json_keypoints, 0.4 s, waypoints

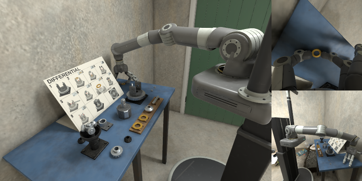R 785 113 4, -2 -5 -100, -50 -87 5, 24, tips 0 -26 157, 30 120 160, 0 22 158, -30 120 161. Base. Camera -151 677 520, 71 -52 -47, -62 -78 -7
{"arm": {"points": [788.3, 118.3, 123.4, 796.4, 131.9, 2.4, 774.5, 93.6, 4.7], "thumb": [0.0, -25.6, 156.6], "index": [30.3, 120.3, 160.4], "middle": [0.0, 21.9, 158.4], "ring": [-30.3, 119.7, 161.5]}, "base": [0.0, 0.0, 0.000]}

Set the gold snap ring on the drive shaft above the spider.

{"arm": {"points": [788.4, 118.4, 122.8, 792.5, 125.2, 2.2, 778.2, 100.2, 3.7], "thumb": [0.0, -21.2, 155.8], "index": [30.3, 107.3, 169.2], "middle": [0.0, 16.0, 156.7], "ring": [-30.3, 107.4, 169.6]}, "base": [0.2, 0.0, 0.000]}
